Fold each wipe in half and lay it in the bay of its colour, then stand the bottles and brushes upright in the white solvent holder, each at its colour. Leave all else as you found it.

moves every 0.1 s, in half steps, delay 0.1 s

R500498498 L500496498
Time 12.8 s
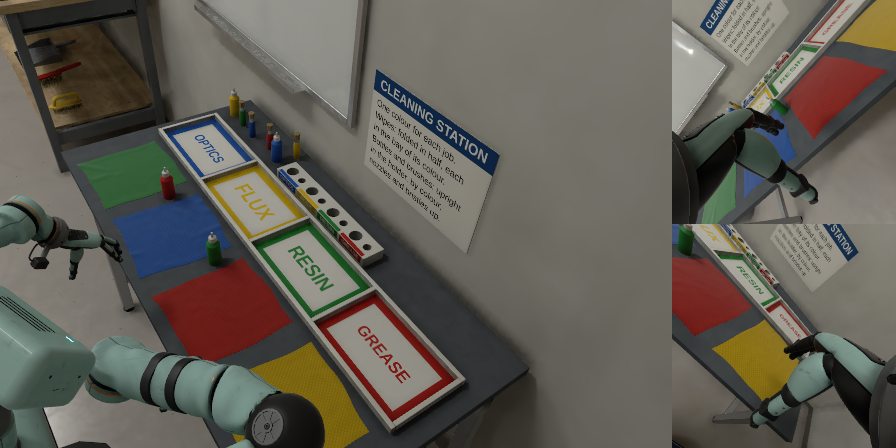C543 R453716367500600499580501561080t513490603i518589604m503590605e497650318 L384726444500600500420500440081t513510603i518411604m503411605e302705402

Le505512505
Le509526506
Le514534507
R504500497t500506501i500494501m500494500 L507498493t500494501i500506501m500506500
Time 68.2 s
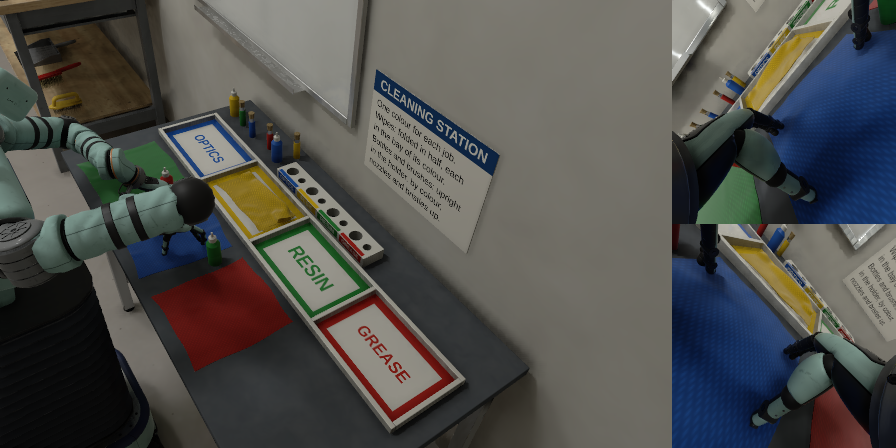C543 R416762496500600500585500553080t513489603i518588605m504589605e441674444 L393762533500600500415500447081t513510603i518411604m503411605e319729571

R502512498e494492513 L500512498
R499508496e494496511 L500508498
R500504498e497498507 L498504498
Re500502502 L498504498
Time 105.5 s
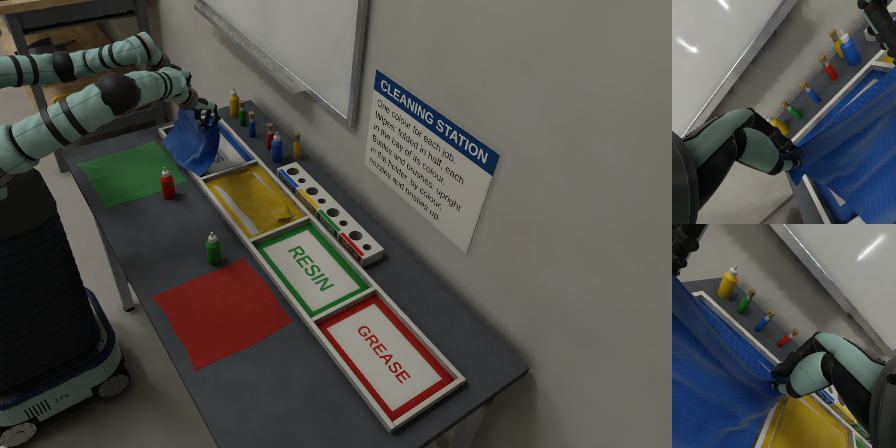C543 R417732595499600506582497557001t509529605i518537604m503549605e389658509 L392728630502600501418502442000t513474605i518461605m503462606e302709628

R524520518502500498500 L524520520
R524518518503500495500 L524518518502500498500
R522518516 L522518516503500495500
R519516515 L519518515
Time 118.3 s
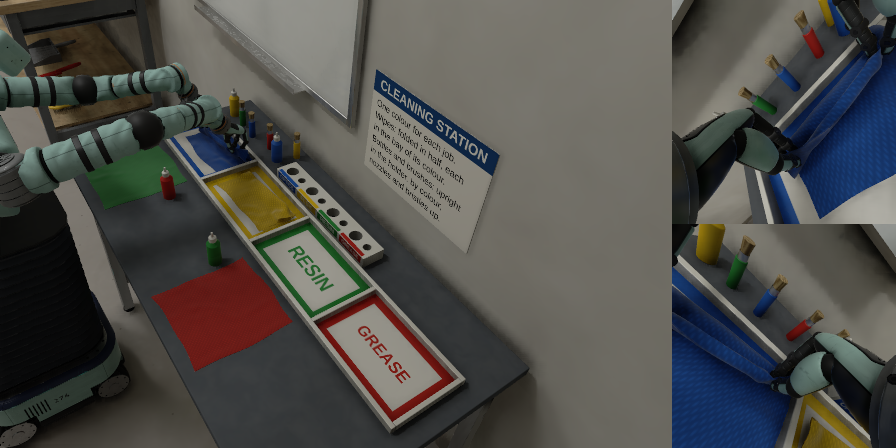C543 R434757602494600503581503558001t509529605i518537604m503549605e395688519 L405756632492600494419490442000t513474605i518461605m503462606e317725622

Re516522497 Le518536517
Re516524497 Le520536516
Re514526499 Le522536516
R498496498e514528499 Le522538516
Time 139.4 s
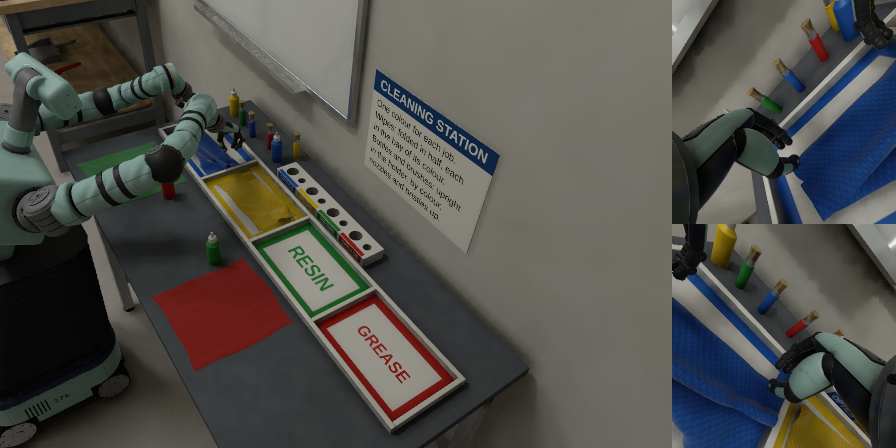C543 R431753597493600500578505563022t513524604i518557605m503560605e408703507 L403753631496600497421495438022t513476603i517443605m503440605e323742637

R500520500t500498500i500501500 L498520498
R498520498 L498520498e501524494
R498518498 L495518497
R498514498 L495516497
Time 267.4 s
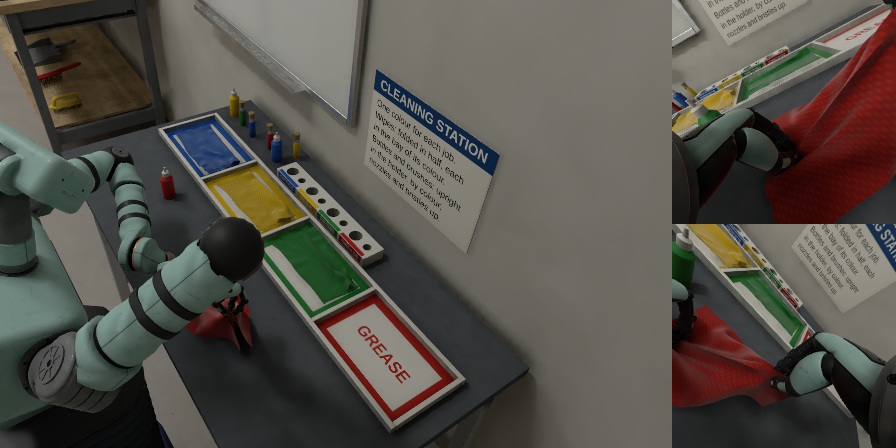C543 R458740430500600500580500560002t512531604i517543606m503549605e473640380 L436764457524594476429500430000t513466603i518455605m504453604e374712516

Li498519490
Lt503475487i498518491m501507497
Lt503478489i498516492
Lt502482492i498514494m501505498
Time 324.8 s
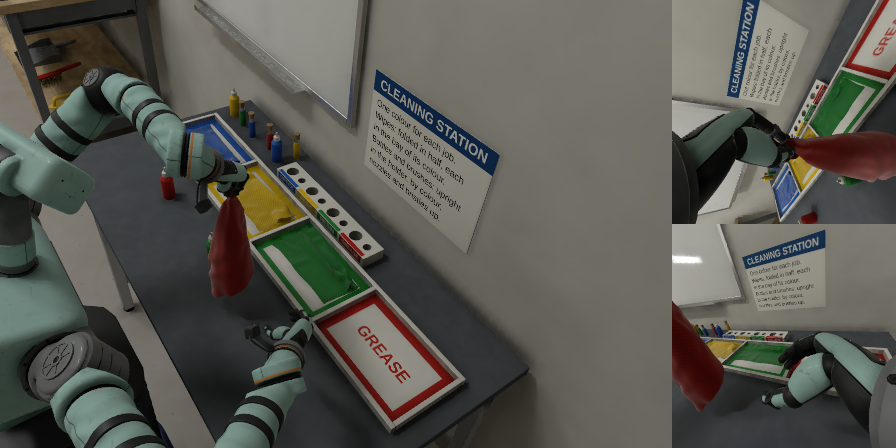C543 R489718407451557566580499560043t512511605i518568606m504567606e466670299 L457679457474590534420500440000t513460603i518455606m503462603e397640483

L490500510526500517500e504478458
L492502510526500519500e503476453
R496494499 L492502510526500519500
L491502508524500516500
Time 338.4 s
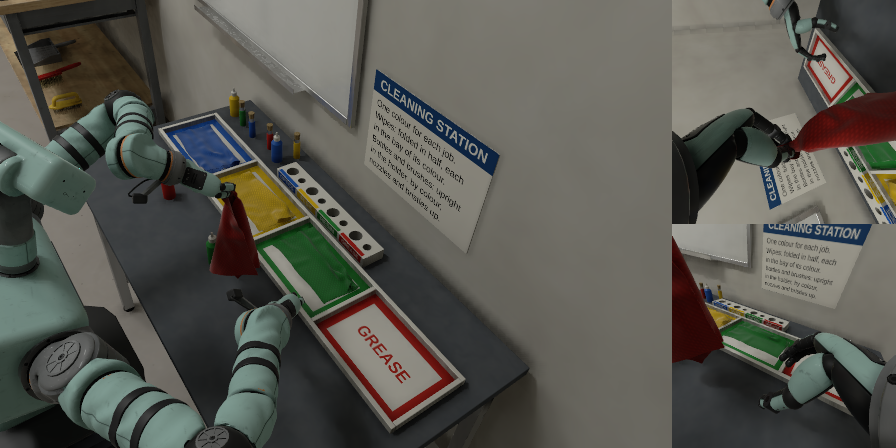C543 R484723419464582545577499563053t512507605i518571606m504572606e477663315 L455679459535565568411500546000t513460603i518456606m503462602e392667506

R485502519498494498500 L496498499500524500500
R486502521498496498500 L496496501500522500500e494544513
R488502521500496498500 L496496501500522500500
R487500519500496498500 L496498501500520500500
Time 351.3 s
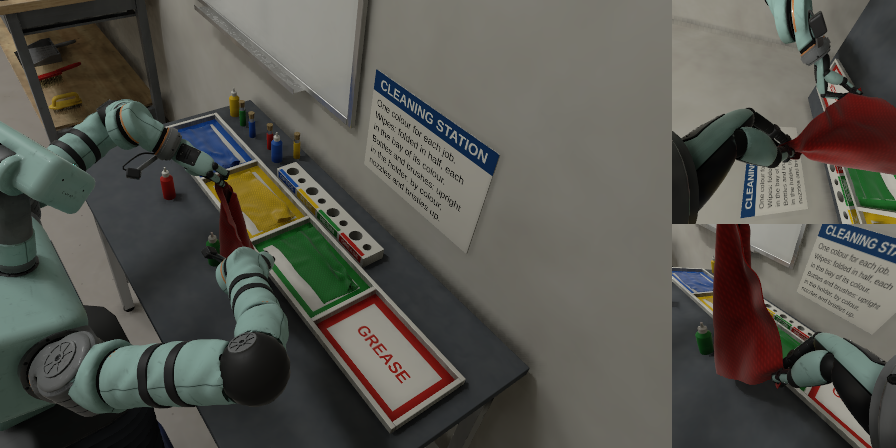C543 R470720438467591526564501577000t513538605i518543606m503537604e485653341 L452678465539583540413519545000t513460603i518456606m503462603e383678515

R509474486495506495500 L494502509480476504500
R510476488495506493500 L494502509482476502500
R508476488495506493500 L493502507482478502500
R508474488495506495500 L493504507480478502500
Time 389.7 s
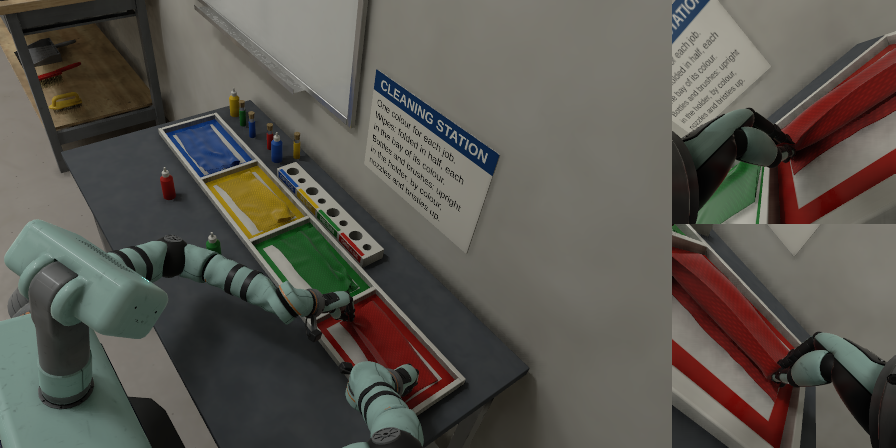C543 R554760399512598513579483559000t514539605i518544606m503537604e531675321 L525761444535593510427533440000t513460603i518456606m503463603e422724453

R509476506 L507476507496502503500
R509472506 L512472508497502505500
R512470510500500502500 L514470509497500505500
R517468513498500502500 L516466511495500505500
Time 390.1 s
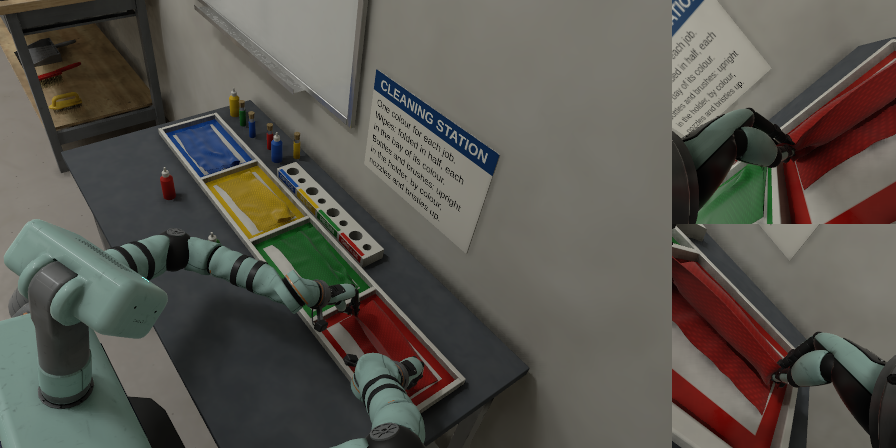C543 R556756401512599513579483559000t514539605i518544606m503537604e531672321 L527756446532595507426529440000t513460603i518456606m503463603e424720454

R519466513 L519464515495502505500
R521462514 L520462516497502505500
R522464516500500500500 L520462516499500504500
R522466516 L522464516499500504500
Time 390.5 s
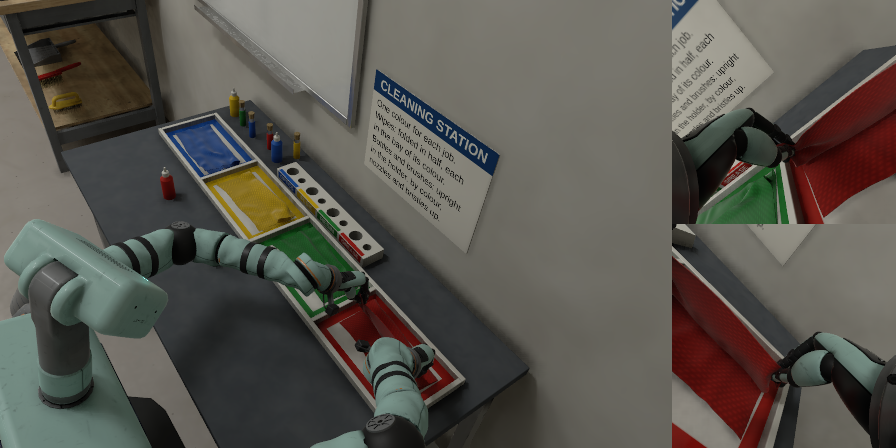C543 R561749404510599512579485559000t514539605i518544606m503537604e529668322 L532749450528596503424524440000t513460603i518456606m503463603e428714454

R522466516500500500500 L522466518496500503500
R524468516498500502500 L522468520496500503500
R526472519 L524472520
R529482521 L529482521
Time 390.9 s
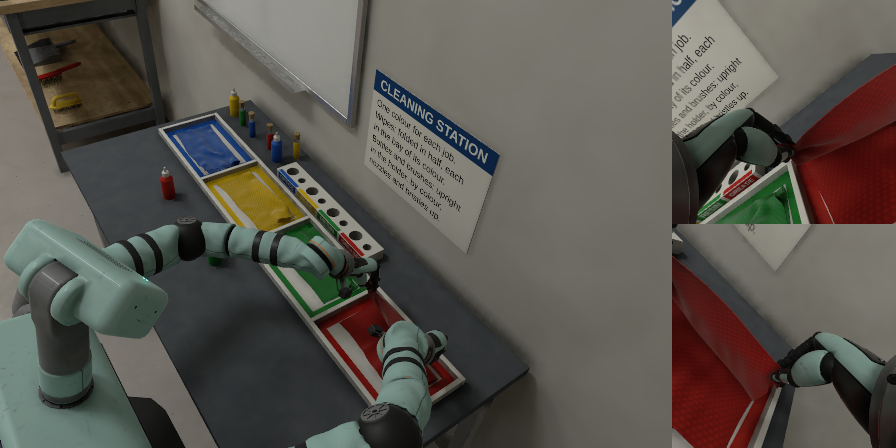C543 R567742409509599511580486559000t514539604i518544606m503537604e528666325 L537742454525597501423521439000t513460603i518456606m503463603e433709452

R531490520 L529492523500500500500
R530500518 L527500521
R524510516 L520510518502500498500
R507520505502500498500 L504522507505498495500e505508493
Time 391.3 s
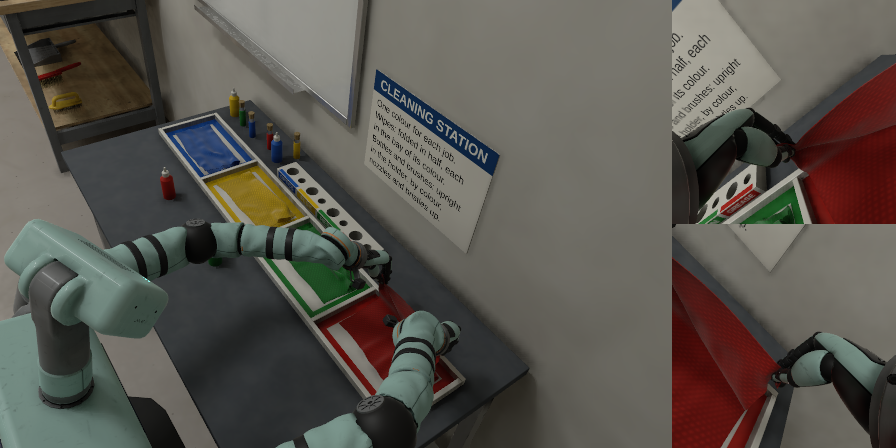C543 R573742413509599511580487559000t514539604i518544606m503537604e527670330 L544742459525597501423520439000t513460603i518456606m503463603e439706448

R490530490503502495500 L486530493508498490500e487520505
R476528482 L474528483508498490500e476530511
R469522478502500498500 L469522480506498491500
R468520474502500498500 L467520478505498493500
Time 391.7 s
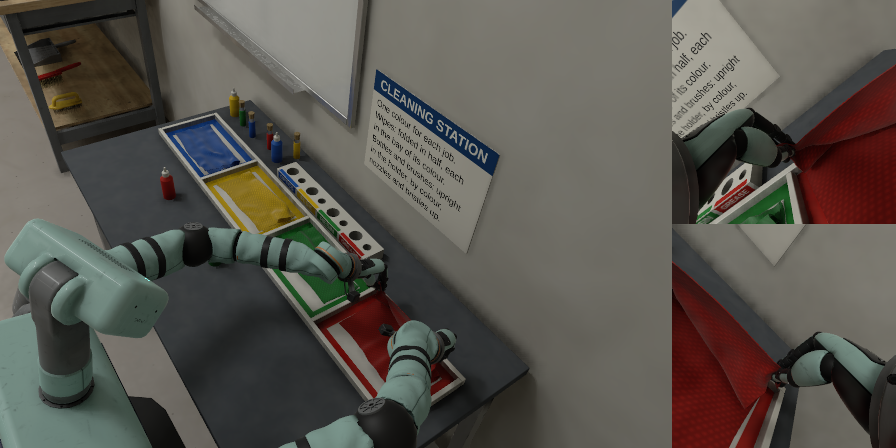C543 R571748412511599512580484558000t514539605i518544606m503537604e527672330 L541748457531595506425528440000t513460603i518456606m503463603e436710449

R468516474 L467518476505500493500
R469518476 L467518478505500493500
R471518477502500500500 L469518480505498493500
R474518481 L474518483505498495500
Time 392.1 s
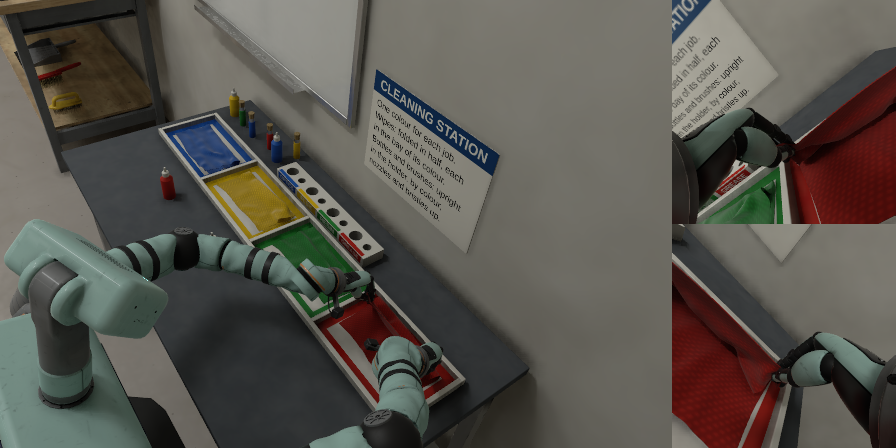C543 R565753407512598513579482558000t514539605i518544606m503537604e529672326 L535753453536593510428535440000t513460603i518456606m503463603e429717452

R478516482500500498500 L476518484505500495500
R480516484500500498500e502508500 L478518484503500495500
R481516485e502510500 L481516485503498495500
R483512487502500500500e502510500 L484514489
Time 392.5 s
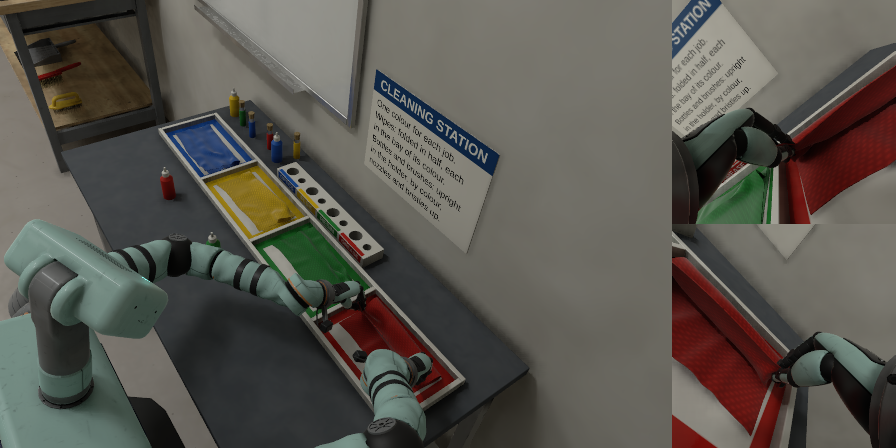C543 R560757403513598513579481558000t514539605i518544606m503537604e530673324 L530757449540591513429539441000t513460603i518456606m503463603e425722452

R485510489 L486510491502500498500
R488510490502500498500 L486510493502500498500
R490510492 L489510494
R493506493 L493508495
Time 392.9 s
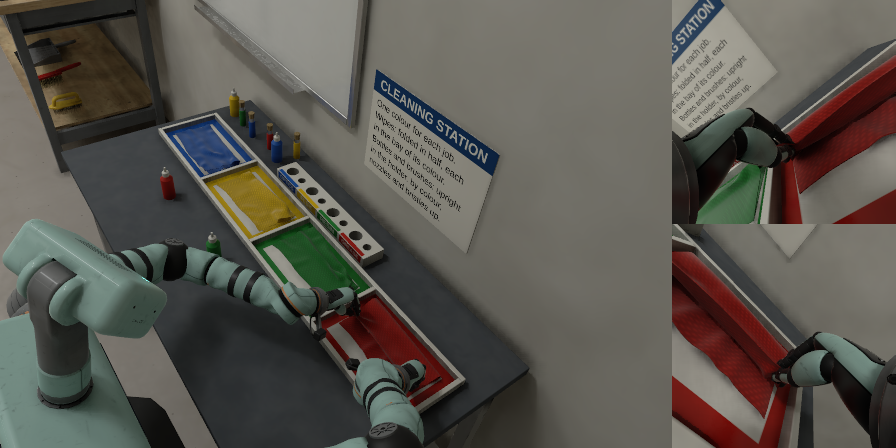C543 R557760401515598515579480558000t514539605i518544606m503537604e531675323 L528760447541590515431541441000t513460603i518456606m503463603e422725452

R495504493 L495504495
L495500497
hold
R498496498
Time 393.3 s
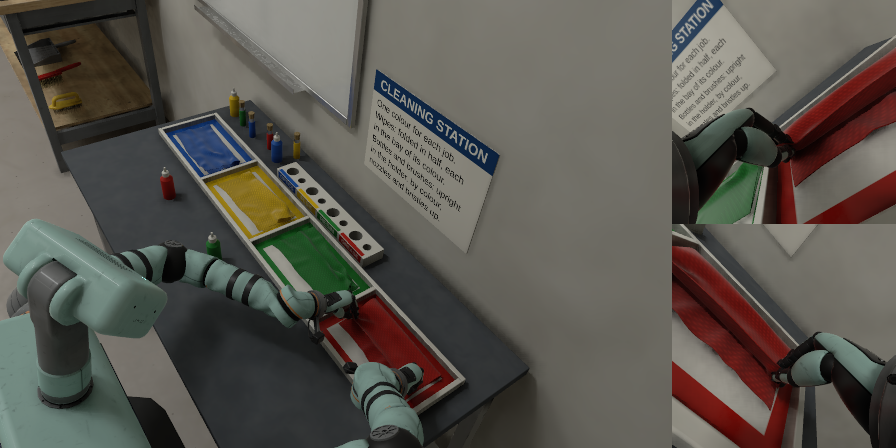C543 R557761401515598515579480558000t514539605i518544606m503537604e531676322 L527762447541590514430541441000t513460603i518456606m503463603e422727451

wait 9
R497496496t504534478i496474485m501492494 L496496499t504472482i497525486m501506496
R495496495t502517491i498488494m500503499 L493496497t502488493i498511495m500496500
R493494495498500502500t499491499i500508500m500512500 L493494495t500510500i500493499m500484502e501496504
R493494493t499481500i500514500m500521501 L491494494t499520502i500488499m499480503e501496504
R490494492498500502500t499479500i501515499m500521502 L488494492t499523502i500485499m500481503
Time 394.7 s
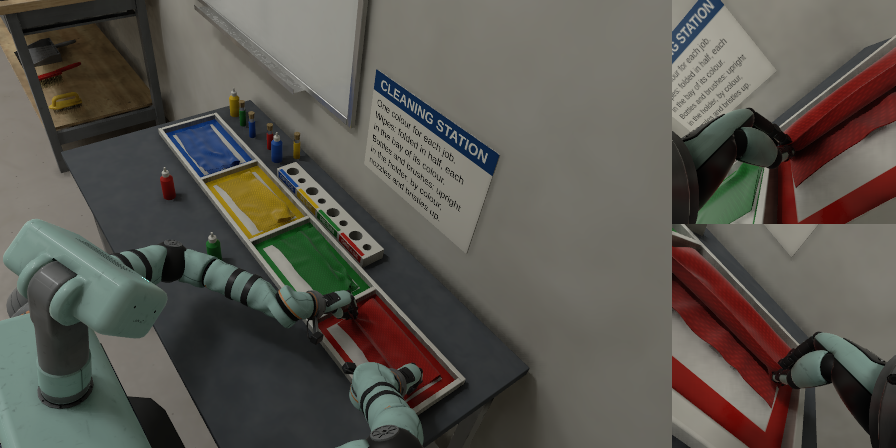C543 R556761400514598514579481558000t513538604i517546606m503541603e531675322 L526761446541590514431541441000t513461602i518454606m503459602e421726452

R488492492497500505500i500510499m500513501 L488494492t499516501m501489501
R486494491497500505500t500495500i500503499m500504500 L488496490t500505500i500496500m501496500
R486496491497500505500 L485496489
R486498491495500505500i500499500m500499500 L485496489m500501500
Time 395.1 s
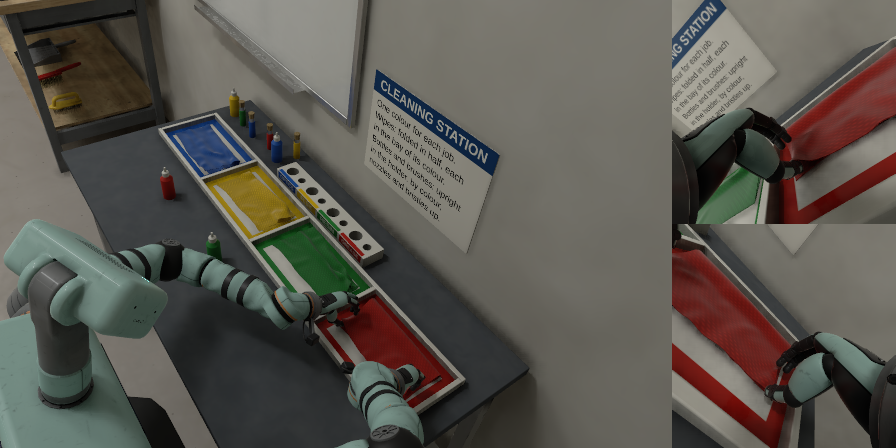C543 R554761398511599512580484558029t512519604i518560605m503560605e531673321 L524761445541590515431541441029t512482604i518440605m504440605e420727452

R485498489495500505500 L485498489
R485496489495500507500 L484496489
R485494489495500507500 L483494487
R485490489497498505500 L485490489
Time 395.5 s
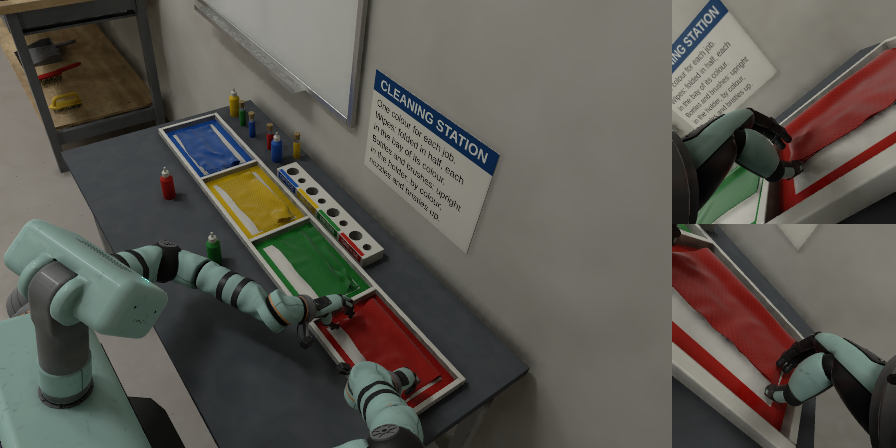C543 R551761396507599509580490559027t513519604i518559605m503559605e531672321 L521761442541590515431541441027t513481604i518441605m504441605e418728453

R485484489497498505500 L486484491501500504500
R486474491497500505500 L488474490500502508500
R486464493497500505500 L490466490496502511500e510476510
R488454492496500503500 L490454492494500513500e515466511
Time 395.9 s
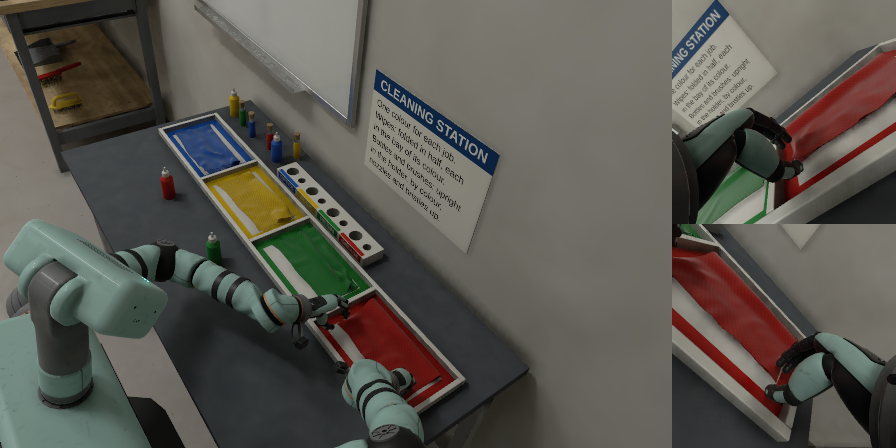C543 R548758394503600506580494560027t513519604i518559605m503559605e530668319 L518758440539591514429539442027t513481604i518441605m504441605e417728453

R488446490 L490442492495502517500
R488436490 L490434492496502521500
R488432490 L490430492494502522500
R488434490 L490430490494502522500
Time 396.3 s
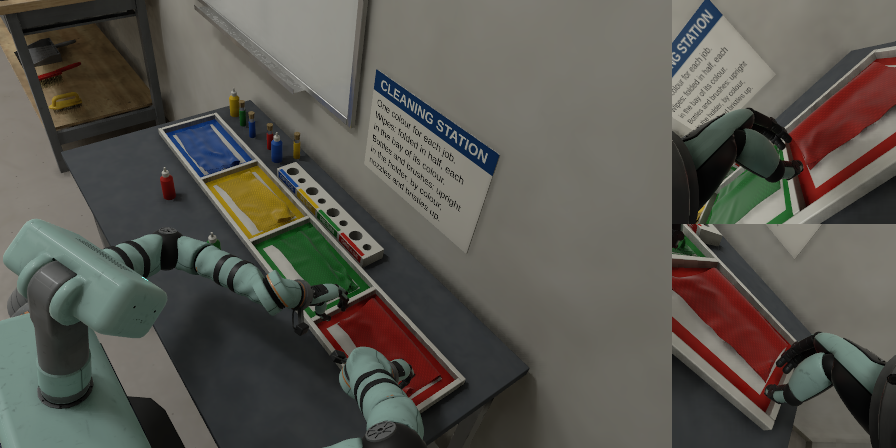C543 R545746392502600505580496560027t513519604i518559605m503559605e528659315 L516747439527596510424528441027t513481604i518441605m504441605e420720456

R488436490 L490434492496500521500
R488444492 L493444493496500519500
R491456494 L493454493497500515500
R493472495 L495468495498500509500
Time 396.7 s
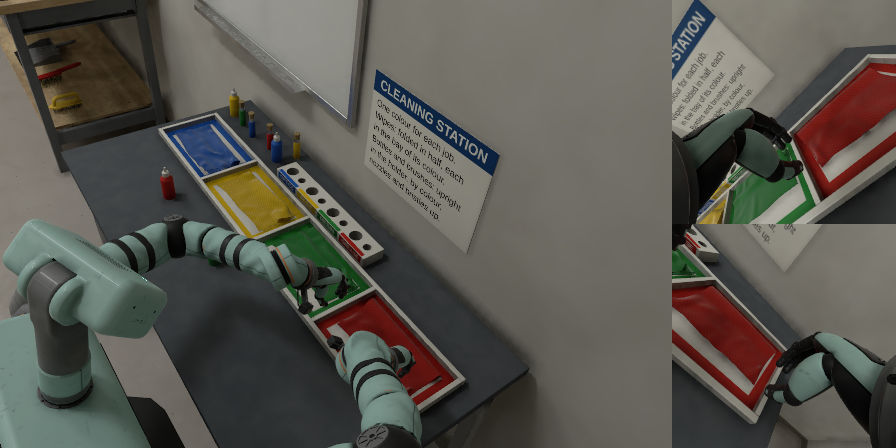C543 R543733391502600505580496560027t513519604i518559605m503559605e525651310 L514733437512599506420513441027t513481604i518441605m504441605e426711456

R495484497 L497482496499500504500
R498490500 L498492498
R498494500
hold
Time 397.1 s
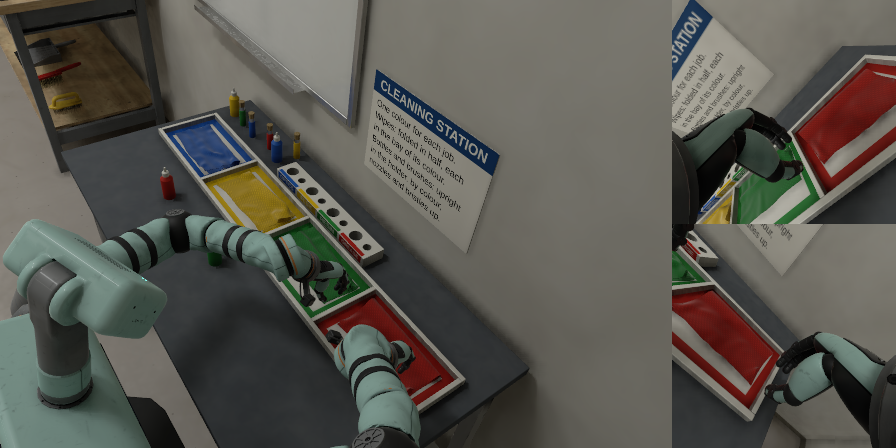C543 R543729390501600505580496560027t513519604i518559605m503559605e524649308 L513729436507600505420509441027t513481604i518441605m504441605e428707456

L498496498500500500500
R498496498 L498494498
R498494498
Re498504502 L498494498e507502507
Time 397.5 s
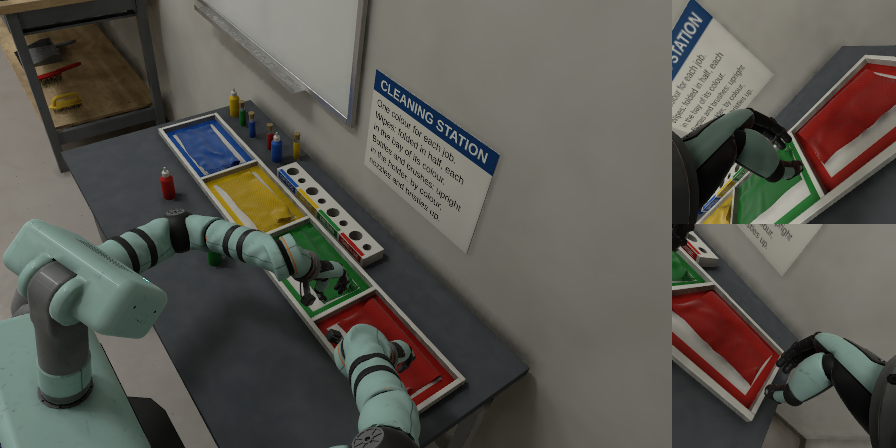C543 R542729390501600505580496560027t513519604i518559605m503559605e524649308 L513729436507600505420509441027t513481604i518441605m504441605e428707456

R498496498e500512498 Le513508512
Re503522493 L498496500e515516513
Re504522489 Le516516511
Re504526491 L498494498e519518513
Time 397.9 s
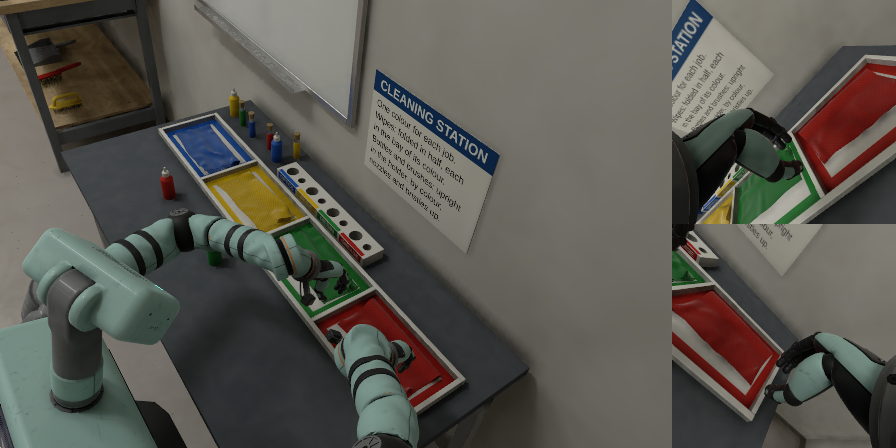C543 R543729390501600505580496560027t513519604i518559605m503559605e524651307 L513729436507600505420509441027t513481604i518441605m504441605e430709458

Re504528491 Le519518513
R498496498e505528493 L496496499e518518511
R498496498e504524497 L498496498e516514507
R498500498e504520499 L498498498e511512506
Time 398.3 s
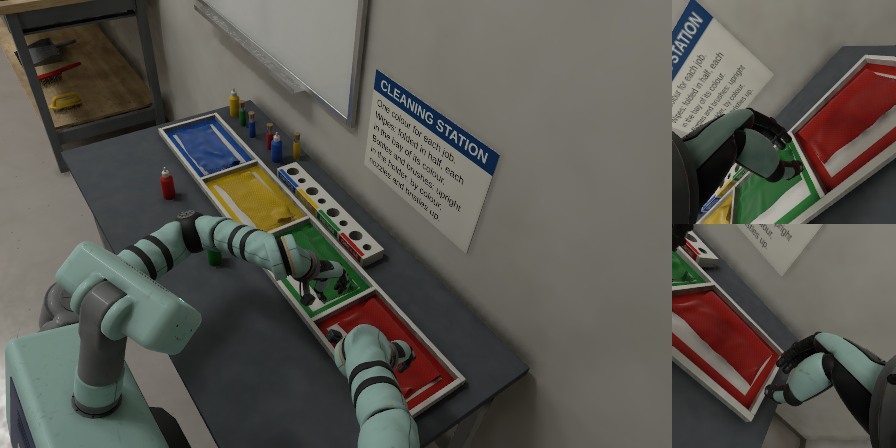C543 R543729390501600505580496560027t513519604i518559605m503559605e525656304 L513729436507600505420509441027t513481604i518441605m504441605e433712461

Re503512504 L498498498e509508502
hold
L498496498
hold
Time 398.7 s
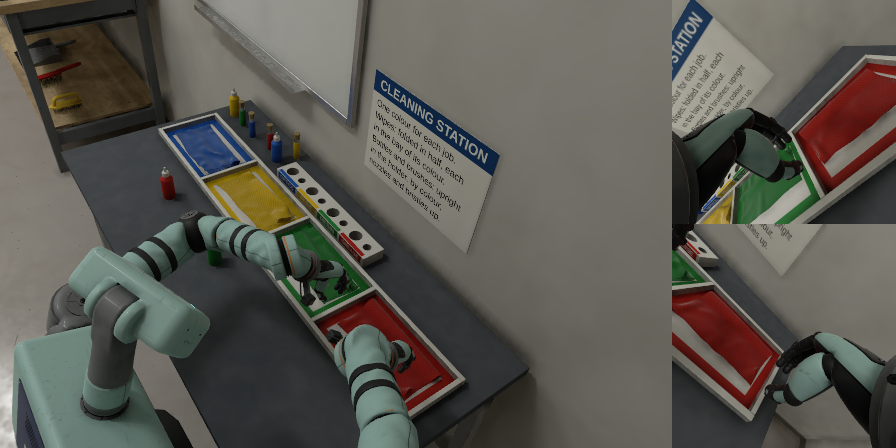C543 R543729390501600505580496560027t513519604i518559605m503559605e525659303 L513729436507600505420509441027t513481604i518441605m504441605e435713462

hold
hold
R498496498 L498496498
R496494499
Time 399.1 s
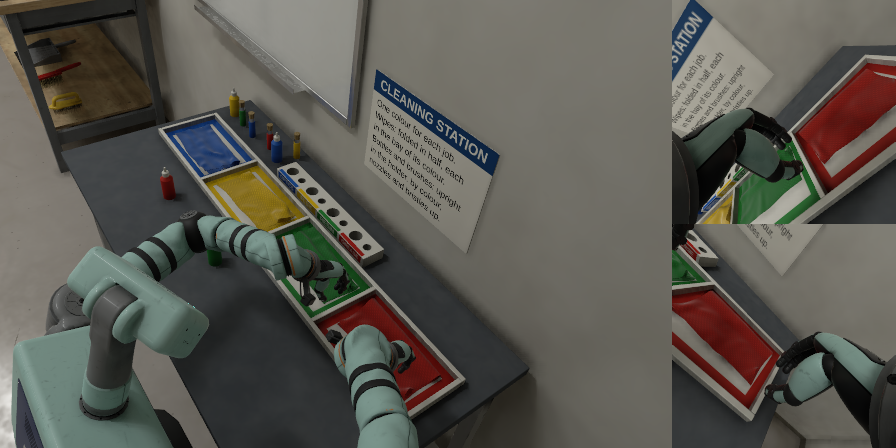C543 R543729390501600505580496560027t513519604i518559605m503559605e525659303 L513729436507600505420509441027t513481604i518441605m504441605e435713462

R498494498e504516499 L496494499e509510504
Re505528497 Le516514507
R500498500e507536495 Le518514511
Re505534493 Le518510511
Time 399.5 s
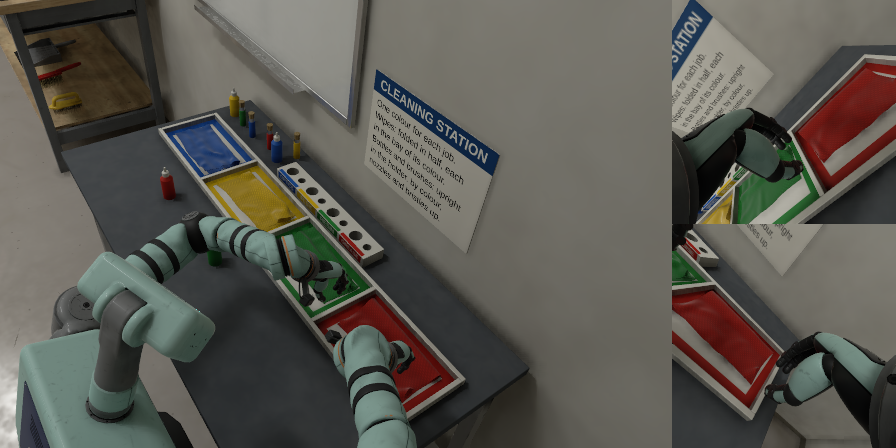C543 R542729390501600505580496560027t513519604i518559605m503559605e525661302 L513729436507600505420509441027t513481604i518441605m504441605e436715463

Re507538495 L497494496e518512511
Re507540495 Le518512509
Re508540498 Le518512509
R498498498e508538500 L498498498e516514507
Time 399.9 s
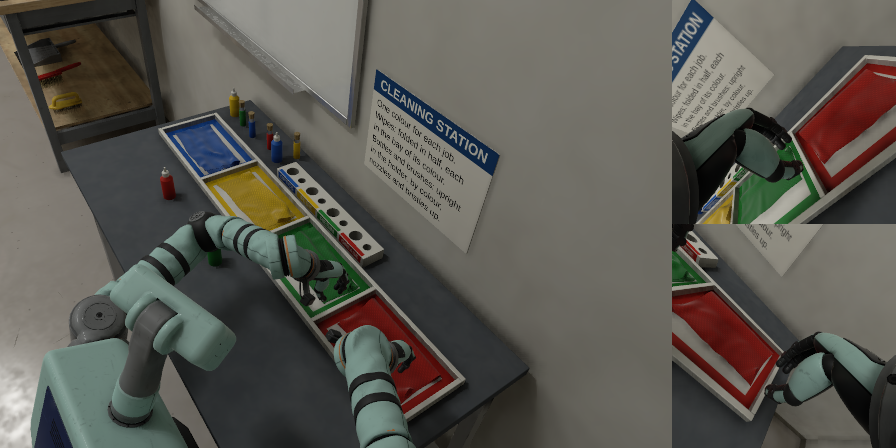C543 R542728390501600505580496560027t513519604i518559605m503559605e526669300 L513729436507600505420509441027t513481604i518441605m504441605e439716466

R498500500e507530503 Le513512506
Re505522505 L498498500e511512504
R498498498
hold
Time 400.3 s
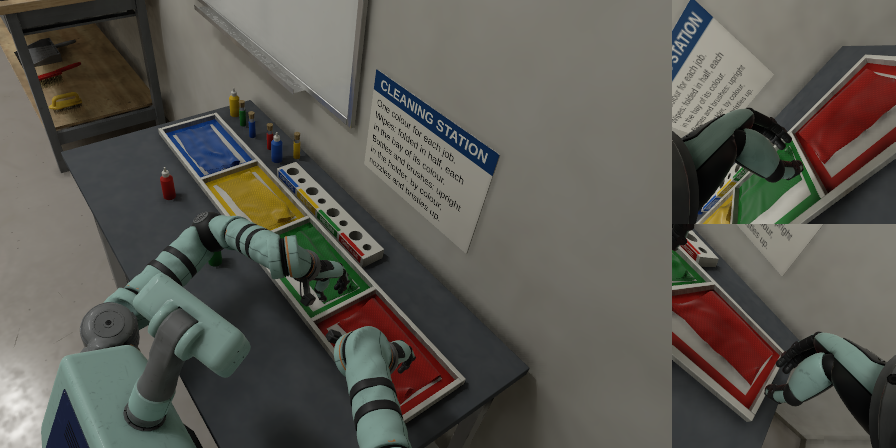C543 R543729390501600505580496560027t513519604i518559605m503559605e527676299 L513729437507600505420509441027t513481604i518441605m504441605e442718467

R498498498
hold
hold
hold
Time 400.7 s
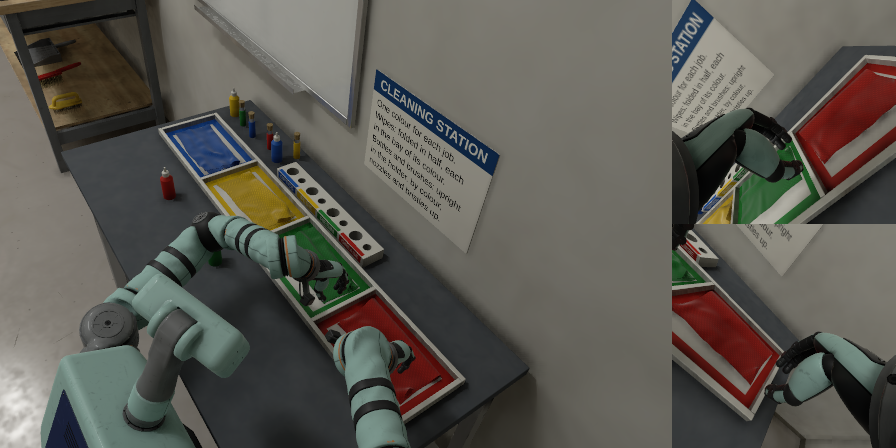C543 R542729390501600505580496560027t513519604i518559605m503559605e527676299 L513729436507600505420509441027t513481604i518441605m504441605e442718467

L484498511500496500500t500506500i500494500m500493500
L468496525500490500500t500512500i500488500m500488500
L453496538500486500500t500515500i500485500m500485500
L441498551502482498500
